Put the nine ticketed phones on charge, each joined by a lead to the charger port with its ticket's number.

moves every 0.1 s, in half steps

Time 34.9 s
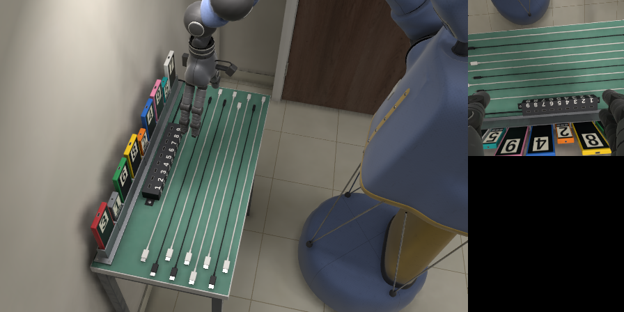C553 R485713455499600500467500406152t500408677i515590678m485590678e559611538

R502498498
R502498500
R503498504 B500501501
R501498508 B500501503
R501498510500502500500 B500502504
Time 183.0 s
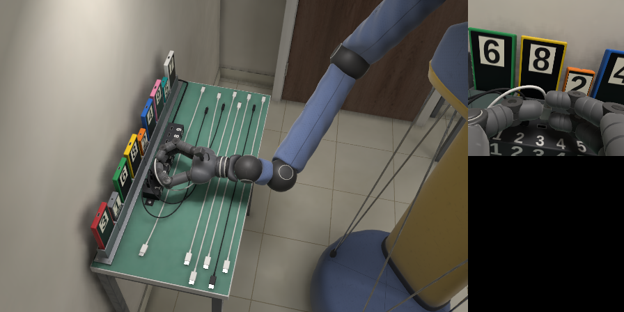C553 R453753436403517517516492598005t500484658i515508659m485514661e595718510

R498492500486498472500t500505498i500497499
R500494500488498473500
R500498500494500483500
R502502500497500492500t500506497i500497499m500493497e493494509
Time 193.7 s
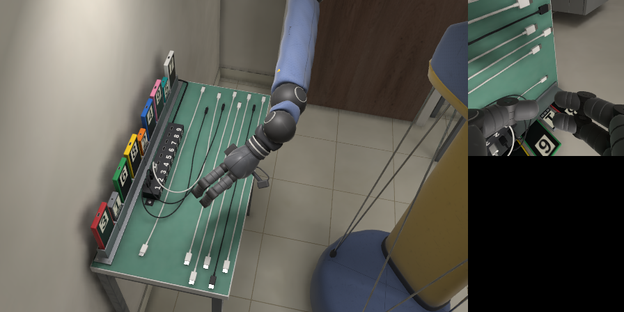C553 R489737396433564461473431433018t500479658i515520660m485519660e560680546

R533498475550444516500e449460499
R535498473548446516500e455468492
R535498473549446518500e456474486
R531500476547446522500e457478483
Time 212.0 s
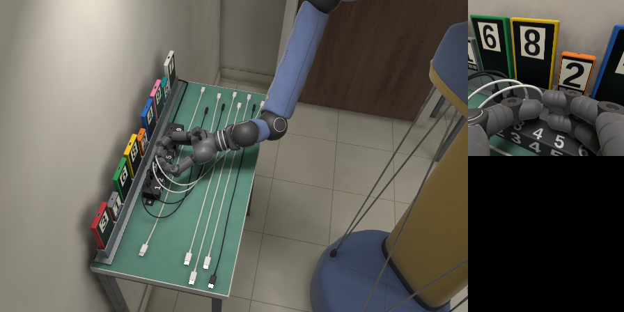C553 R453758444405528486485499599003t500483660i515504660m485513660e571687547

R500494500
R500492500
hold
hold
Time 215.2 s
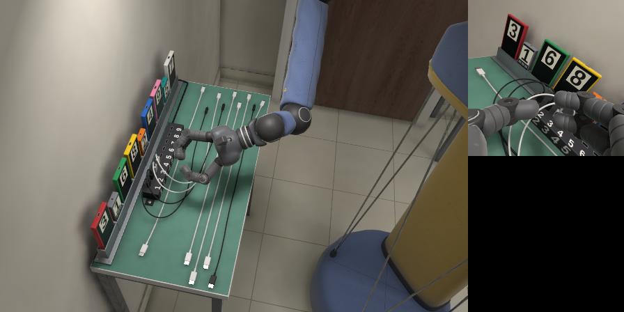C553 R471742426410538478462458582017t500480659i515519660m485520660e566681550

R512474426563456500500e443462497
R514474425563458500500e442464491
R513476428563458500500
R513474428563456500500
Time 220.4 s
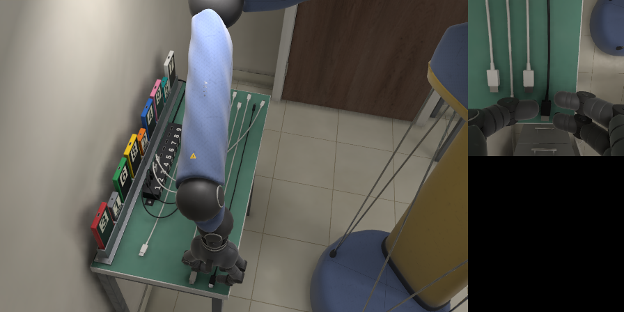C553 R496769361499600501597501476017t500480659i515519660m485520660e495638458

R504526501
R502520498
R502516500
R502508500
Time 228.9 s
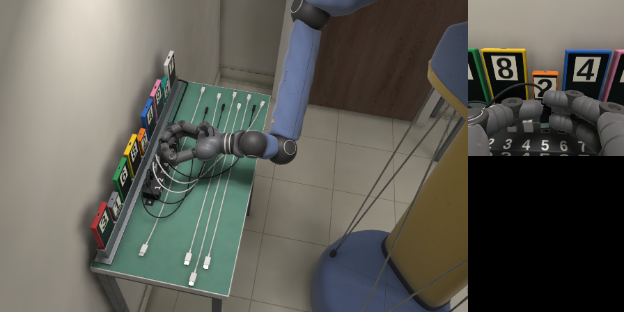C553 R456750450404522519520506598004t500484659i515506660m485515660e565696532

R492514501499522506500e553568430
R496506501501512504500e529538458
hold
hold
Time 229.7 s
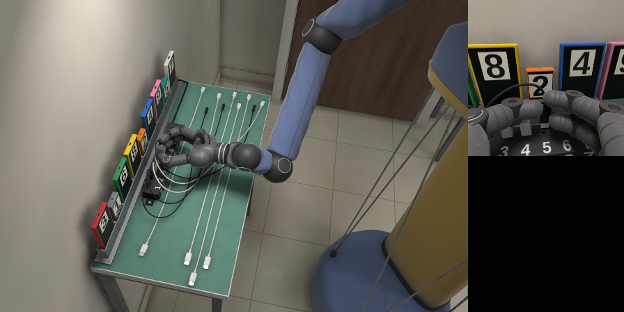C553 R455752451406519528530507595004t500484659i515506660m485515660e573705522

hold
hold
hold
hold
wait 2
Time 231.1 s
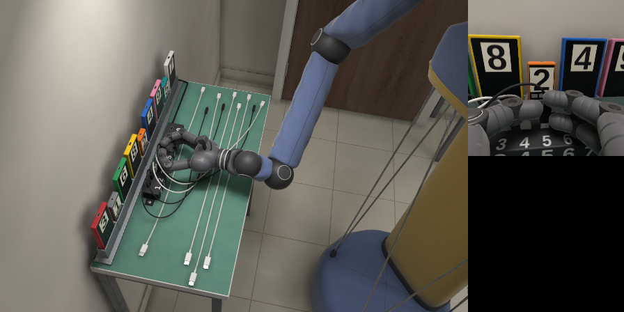C553 R455755450405513529530504595004t500484659i515506660m485515660e580710517

R502496500
hold
hold
R500500500e506504501
R496502503e514508498
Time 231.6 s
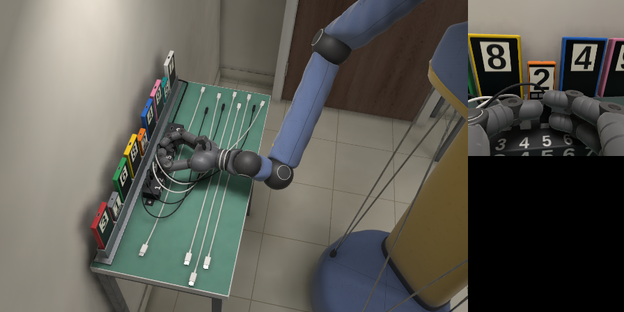C553 R455756450405513529530504595004t500484659i515506660m485515660e581711517

R498504502e520510495
R502504500e522508495
R502504500e521510493
R502504500t500506497e519510493
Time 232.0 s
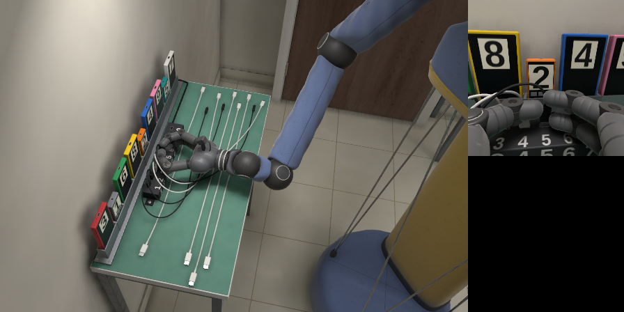C553 R454756451405513529530504595003t500485658i515506660m485515661e585713515

Re512506496
hold
hold
R502504500502496500500t500508496i500493496m500493496e507500505
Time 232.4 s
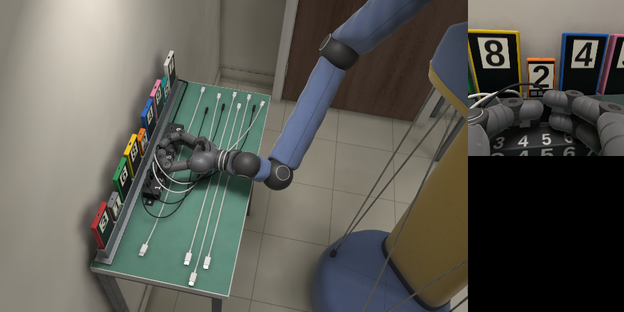C553 R454757450405513529529504596003t500485659i515506660m485515661e587714515

R502508500504494499500e515502508
R502510500506492499500e519502510
R504512499504494497500e517502510
R502516500504494497500e512498513
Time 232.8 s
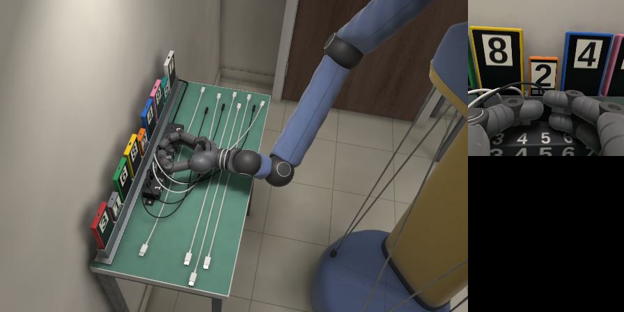C553 R454757450404513525525501597003t500485658i515506661m485515661e590714516

R502518500506492497500
R502522500506492497500
R502524500506494497500
R500518500504496497500
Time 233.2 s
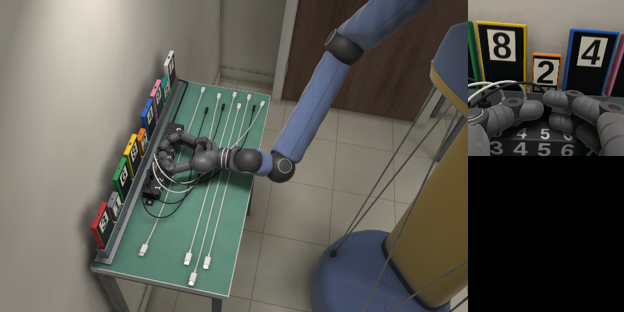C553 R454758450403513520520499598003t500485658i515506660m485515660e590713520

R500516500
hold
hold
R500510500
R500504500
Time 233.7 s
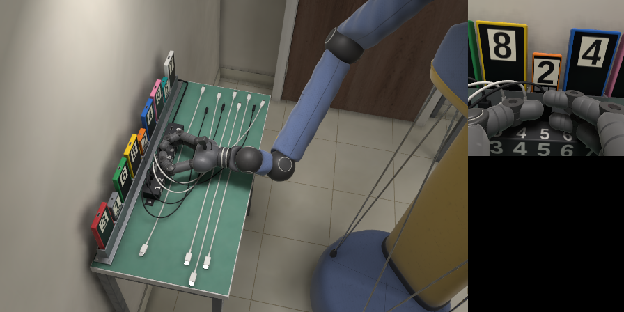C553 R454758450403514520520499598003t500485658i515506660m485515660e590712521

R500498500
R500492500
R500490500
hold
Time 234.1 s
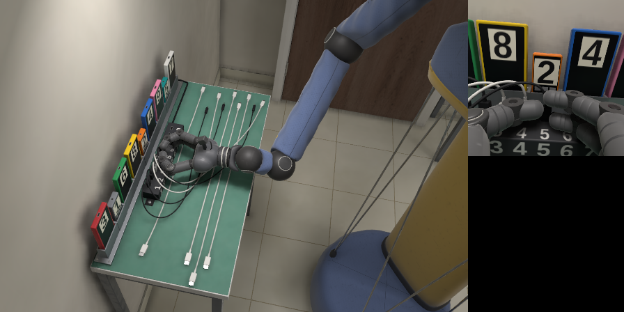C553 R454758450403515519519498598003t500485658i515506661m485515660e591712521

Rt500508496
hold
R500494500
R502500498
R502504498
R502502498i500492496
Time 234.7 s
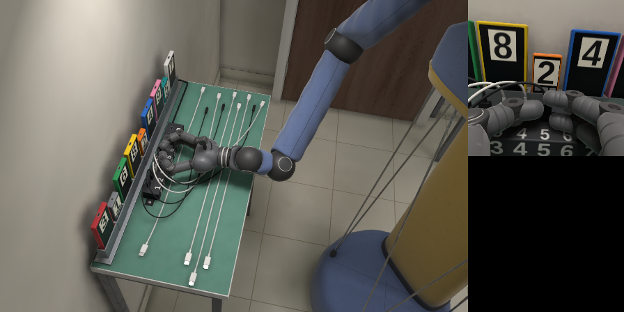C553 R454758450403514520520498598003t500485659i515506661m485515660e591713521

R502498498i500493496
R502496498t500505497i500497497m500495497
Rt500499499i500507499m500500499
Rt500494500i500512499m500504499
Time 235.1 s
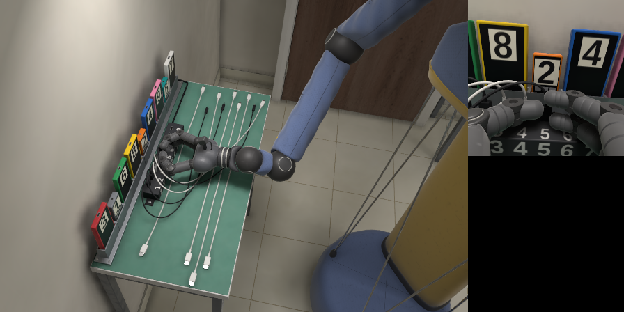C553 R454758450403514520520498598004t500485658i515508660m485516660e591713521

Rt500493501i500512500m500504500
Rt500493501i500508500
hold
Rt500496501i500501500
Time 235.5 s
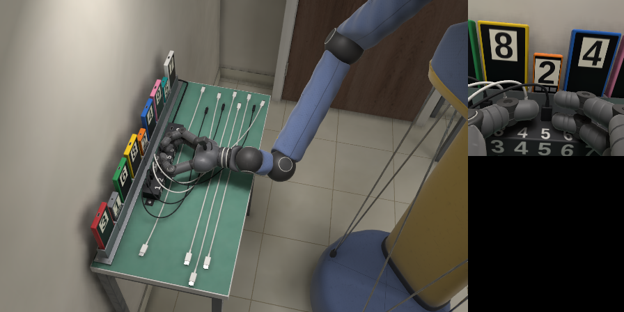C553 R455758450403514520520498598018t500479658i515519660m485519660e591713520

hold
Rt500498501
hold
Rt500499502
Rt500500502
R502496500
R510494499
R518492498t500500501
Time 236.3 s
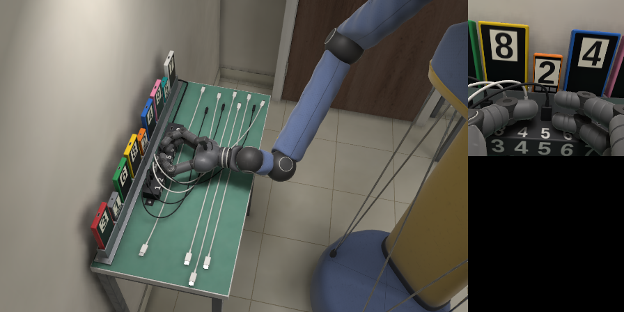C553 R455758450403514520520498598019t500478659i515519660m485519660e591713521

R526490495t500501500
R529486494500498498500t500501499e526502511
R542468495499480490500t500501499e547478566
R552448497498462482500e557444628
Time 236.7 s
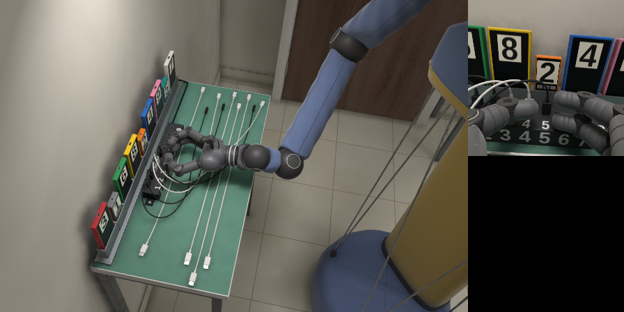C553 R461755448403517515515498599018t500479659i515519660m485519660e597712526

R552440493503452479500e549422645
R540444483514452480500e533422625
R513456462534452485500e497440581
R488466443552454493500e450448551
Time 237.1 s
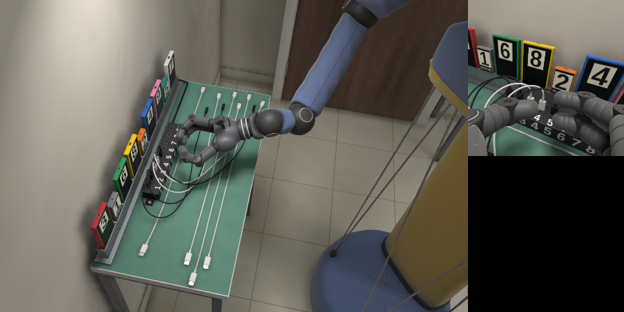C553 R469745444406531487483487598018t500479659i515519660m485519660e604699548

R473472433560454498500e416448533
R469472433562456498500e403444527
R472474437562456498500e402446521
R474472437562456498500e399444515
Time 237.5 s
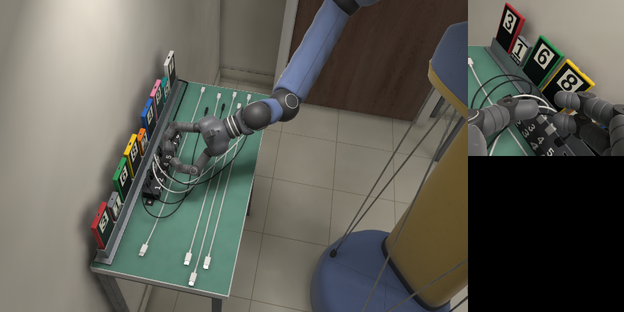C553 R463741431412541475455449574018t500479659i515519660m485519660e587691552

R474472437562454498500
R474472437562454498500
R478476440561454500500
R483478448559454504500
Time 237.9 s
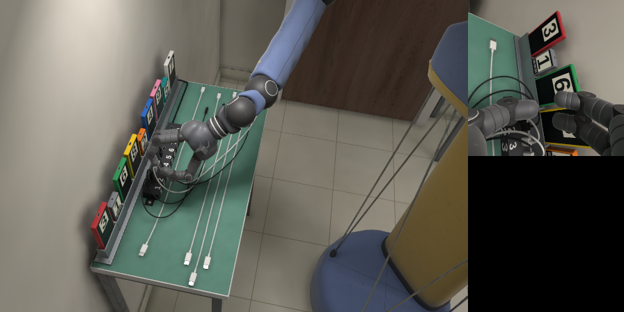C553 R458737420420552471440428535018t500479659i515519660m485519660e568682551

R490488457556450509500
R496494468552446513500
R501498474550444516500e446450507
R503498473548446516500e448452503
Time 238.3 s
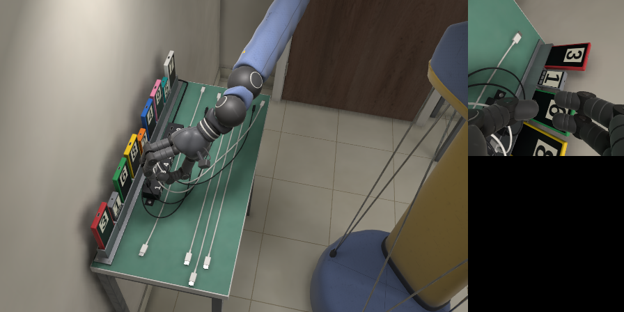C553 R456736411427559465446420476018t500479659i515520660m485519660e556674550

R501498474548446516500
R500500472548444514500
R500500472548446514500
R500496472548446516500
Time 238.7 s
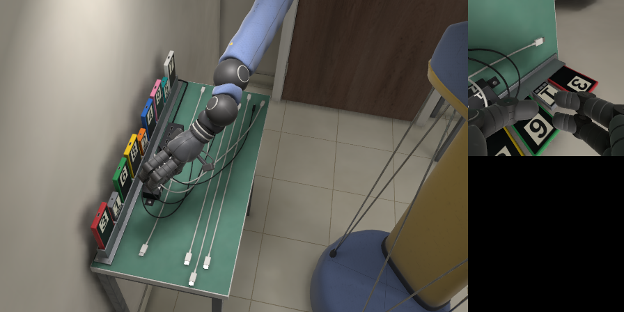C553 R455736405435565460472431433018t500479659i515519660m485519660e546667548

R500496472548446516500
R501498474548446516500
R501498474547446522500
R503498477544448527500
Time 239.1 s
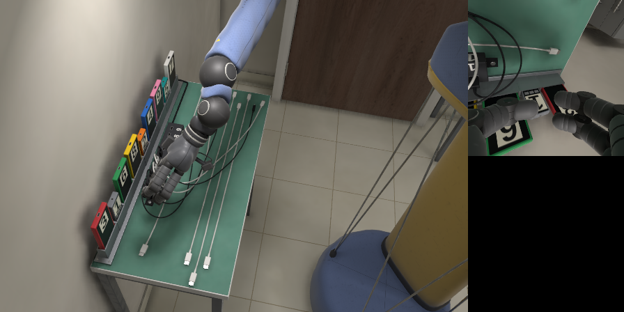C553 R455737400441571460511459410018t500479659i515520660m485519660e538662543

R503498479544446528500
R504498481544446528500e468474486
R501498480542448531500e470476486
R501498480542448531500
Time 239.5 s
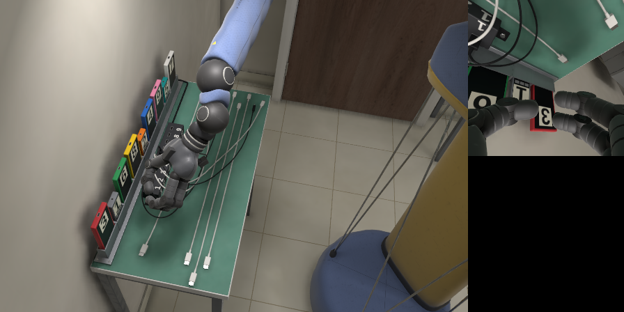C553 R455737396442571461551494414018t500479659i515519660m485519660e531658539

R501498480542448531500
R501498480542446529500
R503502479544448527500
R503504479541454521500
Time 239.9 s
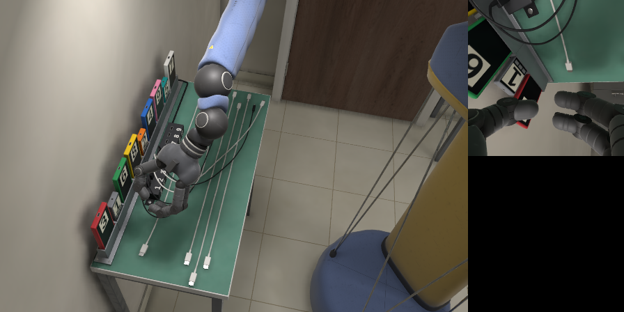C553 R455738392442571461576531443018t500479659i515519660m485519660e526654536

R499514476532470500500e451474450
R492522473525488478500e435470422
R488528471526498464500e434484396
R490534471529500458500e437498371
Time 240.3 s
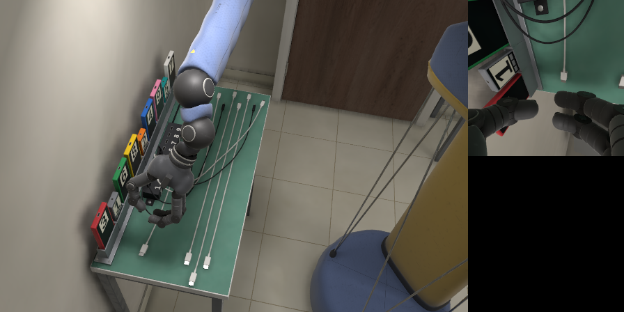C553 R453743387454583468586533462018t500479659i515520660m485519660e515650522

R490538469532502453500e438500349
R489538465534502451500e435486329
R491538465534502453500e436464323
R492530471529502462500e446458336
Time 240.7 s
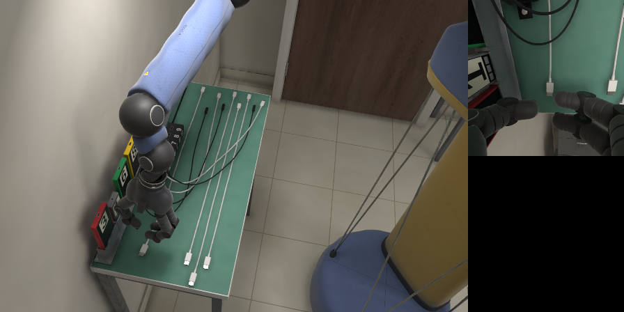C553 R451753381484598487594511467018t500479659i515520660m485519660e502647491

R493522479524504471500e462458362
R498512486517504480500e477470400
R499504490510502487500e487480431
hold
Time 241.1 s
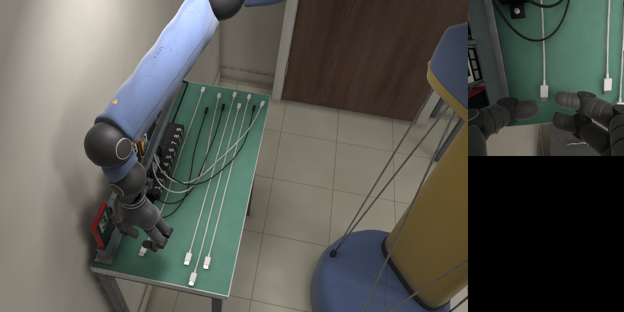C553 R450757378500600500594500466018t500479659i515520660m485519660e496640471

R502498498
hold
hold
R502506502500498502500e499498494
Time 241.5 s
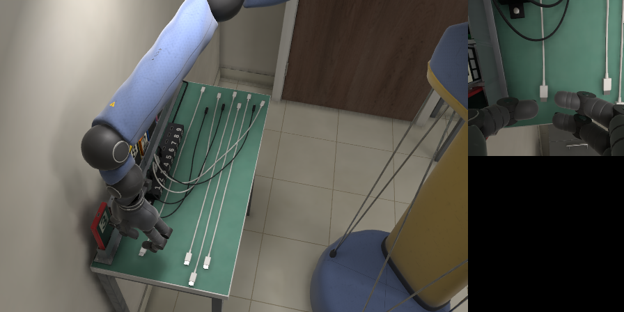C553 R450757378500600500594500466018t500479659i515520660m485519660e496640470

R505516505501498504500e497494496
R505528509503496506500e497492496
R506536513503494508500e502504498
R504542514501494508500e504512501
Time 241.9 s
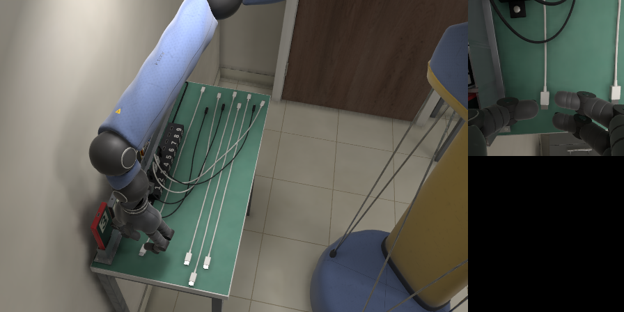C553 R450763380497600502595503469018t500479659i515520660m485519660e496639470

R504542514501494508500e508520503
R505536507
R504526501
R502518500
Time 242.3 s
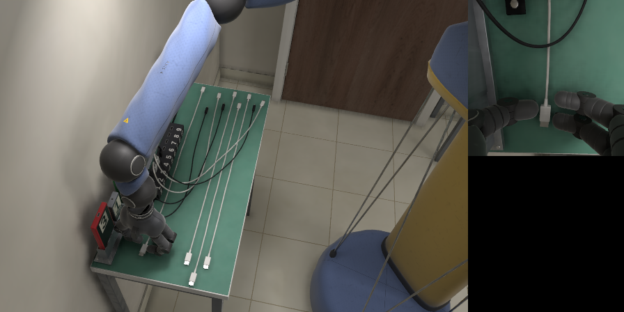C553 R450771382494600502596507472018t500479659i515520660m485519660e497642470

R502514500
R504506497500500502500
hold
hold
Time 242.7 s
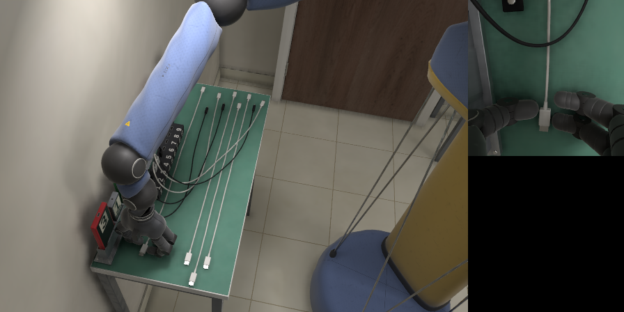C553 R450772382493600502596507472017t500479659i515519659m485519659e498643470

R502502500
hold
R502498500
R502494500m500501502
Ri500501502
R502496500i500501501m500501501
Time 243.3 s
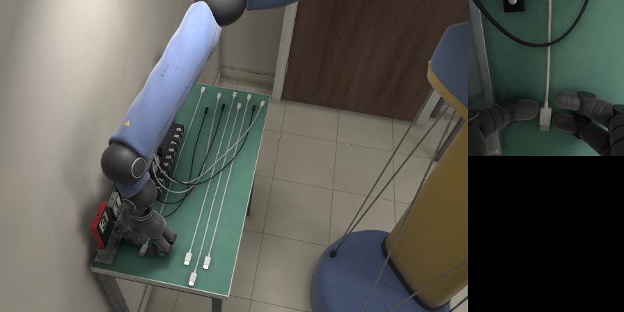C553 R450772382493600502596507472018t500479659i515519660m485519660e498643470

R502500500
R502504498i500500499
hold
hold
R502502500i500500501
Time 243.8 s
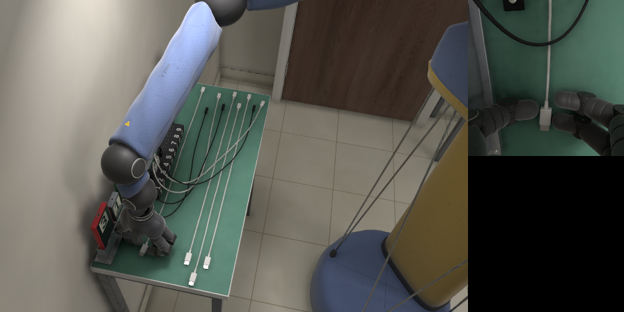C553 R450772382493600502596507472017t500479659i515519660m485519660e498643469

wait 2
R502498500m500502502
R502496500
R502496502
hold
R504500501
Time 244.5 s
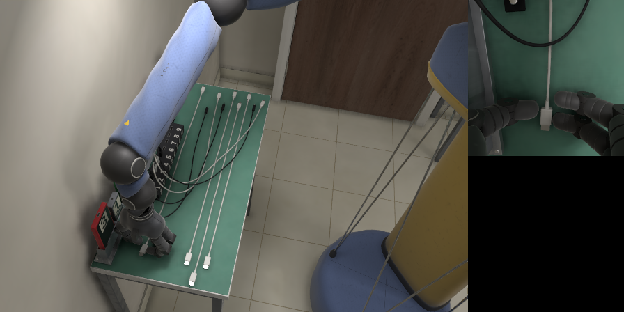C553 R450772382493600502596507472018t500479659i515519660m485520661e498643470

R504504499
hold
Rm500501501
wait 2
Rt500505500i500495501m500496501
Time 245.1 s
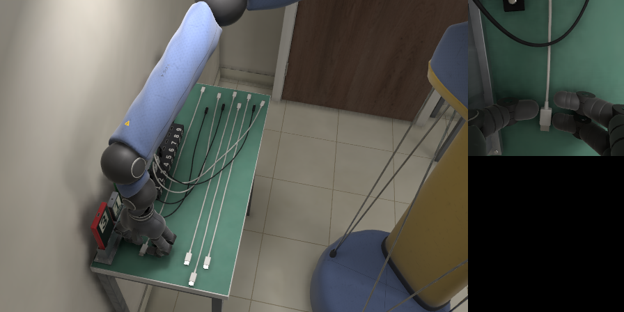C553 R450772382493600502596507472017t500479659i515519660m485519660e498643470

Ri500495500m500495500
Rt500505500i500495500
Rt500499500i500495500m500500501
hold
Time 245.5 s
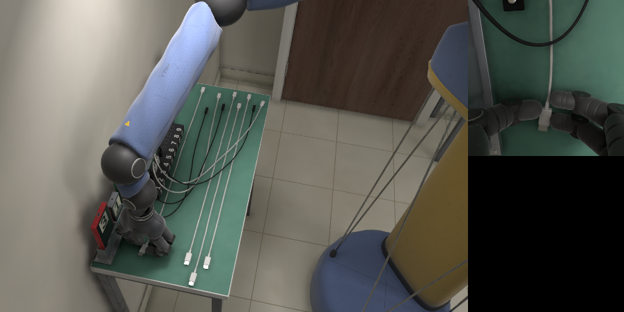C553 R450772382493600502596507472009t500483659i515513660m485516660e498643470

Ri500496500m500501500
Ri500495500
hold
Ri500496501
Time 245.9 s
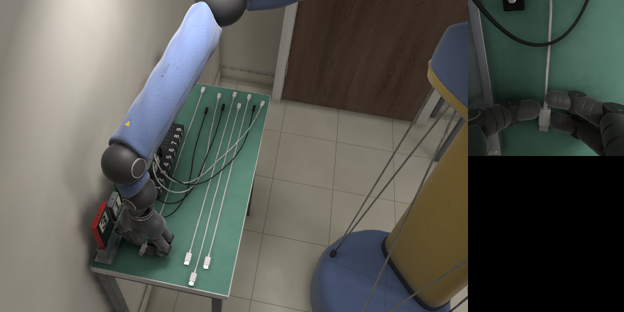C553 R450772382493600502596507472008t500481659i515508660m485516659e498643470

Ri500496501
Ri500495500
Rt500503498i500499499m500499500
R502500502500498500500t500506498i500499499m500497500
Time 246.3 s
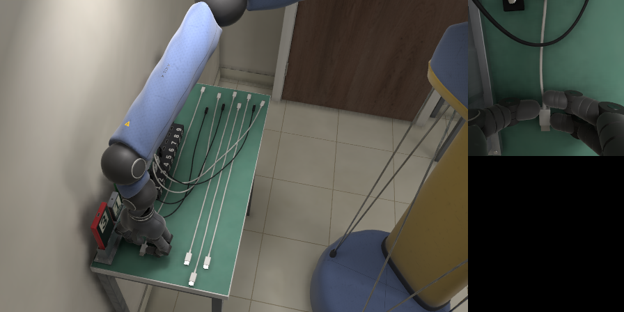C553 R450772382493600502596507472007t500481659i515505660m485516659e498643469

Rt500508497i500498498m500496499
Ri500497498
Rt500504498m500497499
R504496499t500503499i500498499m500498500
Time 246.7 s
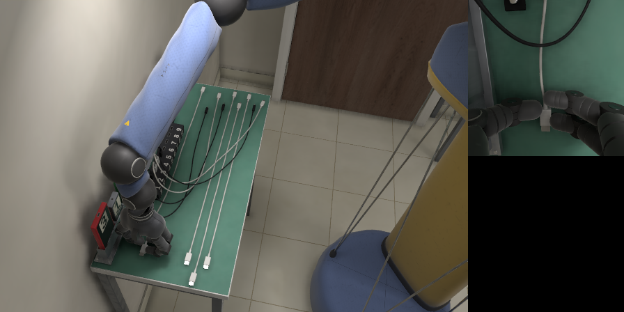C553 R450772382493600502596507473005t500484658i515506660m485516659e498643470

R504488499
R502480500
R502474500m500497499
R502472500
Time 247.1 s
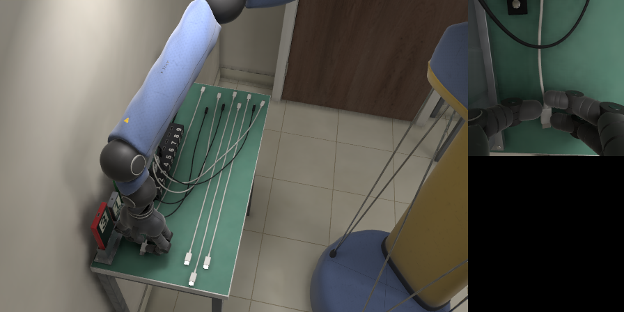C553 R450770382493600502596507473005t500484659i515506660m485516660e497642471

R502468498
R502470498
R502478498
R502488500
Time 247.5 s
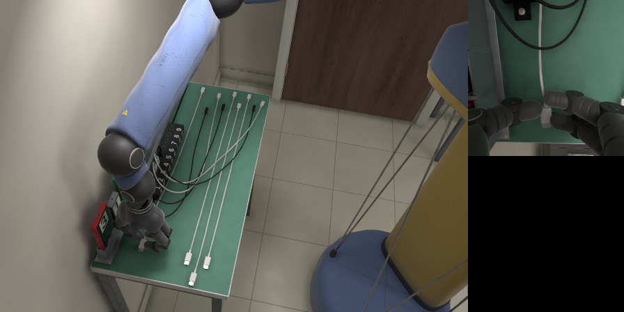C553 R450765382493600502596507473005t500484659i515506660m485516660e496639472

R504494499
hold
hold
hold
R504478503
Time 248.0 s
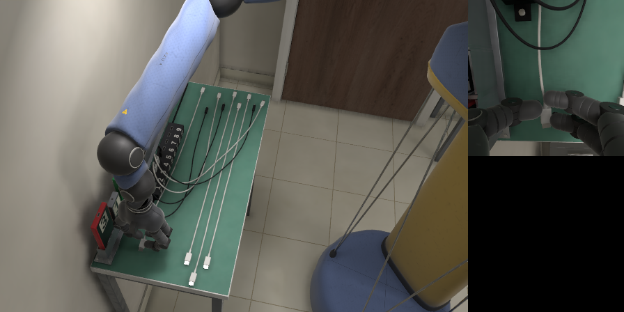C553 R450764382493600502596507473005t500484659i515506660m485516660e496639472

R505458507498500502500
R508444515488500516500
R513440522478500529500
R518440528471498538500i500497499m500497499
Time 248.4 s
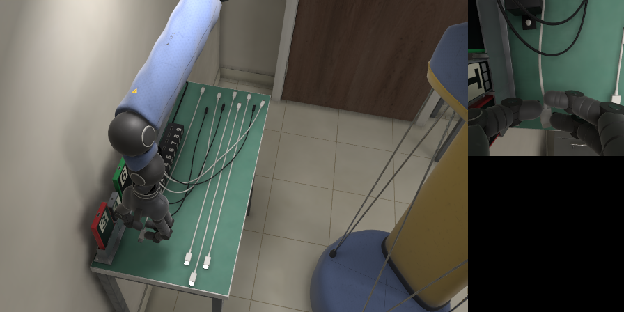C553 R451755385483598495595515472005t500484659i515506660m485516660e497636487

R520444526465498541500t500504498m500496498e537492659
R519450524463498543500t500505498i500496498e549498655
R517454520465498541500t500506497m500495498e554504638
R516460516468498536500i500495497e561516623
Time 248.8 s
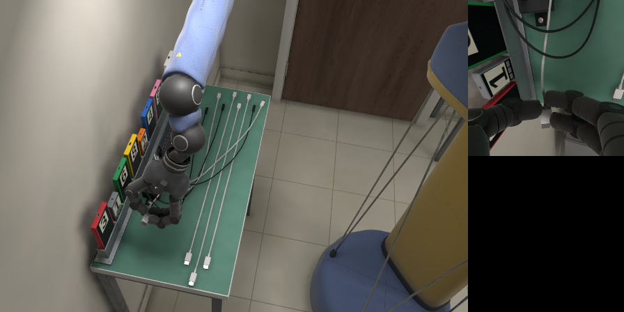C553 R454744389456586473588535467004t500484659i515506661m485516660e505635516

R516464516468500534500t500506497m500495498e569530612
R511472521464516519500e562530591
R507482523459534497500e547522562
R503490520457546481500m500495498
